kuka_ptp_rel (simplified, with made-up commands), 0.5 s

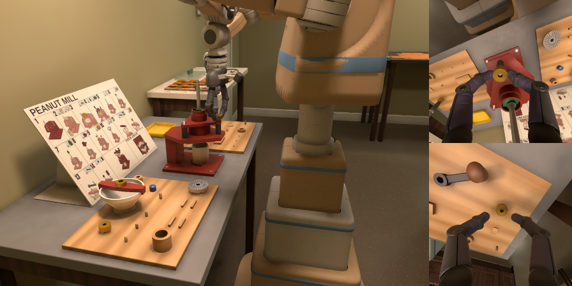R joints 95 40 -131 86 -51 5 -154, 407 -368 65, 1 0 -100, 35 -94 0, 39, tips 0 -28 146, 0 28 147. L joints 103 -9 -106 98 -70 10 88, 298 13 182, -1 0 -100, 33 94 0, 21, tips 0 18 145, 0 -19 146. Torso joints 522. Base. Camera 65 969 478, 23 -90 -37, -97 -24 -2

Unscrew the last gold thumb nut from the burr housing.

R: PTP_REL {A1 -0.05, A2 -0.08, A3 0.01, A4 -0.04, A5 0.00, A6 -0.02, A7 0.05}
R: GRIP(39.6)
L: PTP_REL {A1 -0.16, A2 0.17, A3 0.13, A4 0.07, A5 -0.12, A6 -0.01, A7 59.27}
L: GRIP(6.0)
